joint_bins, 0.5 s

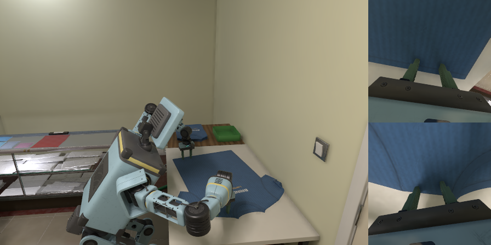R joints 140 61 -100 112 -83 89 -40, 491 -310 14, 0 0 -100, 100 0 0, 50. L joints -4 135 29 112 116 -61 -49, 495 314 15, 1 -1 -100, -100 1 -1, 50. Torso joints 251. Base. Camera 27 -1194 875, 27 90 -34, 96 -29 -1

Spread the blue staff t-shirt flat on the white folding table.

128 128 128 128 128 128 128 116 125 129 128 128 127 130 128 115 128 128 128 128
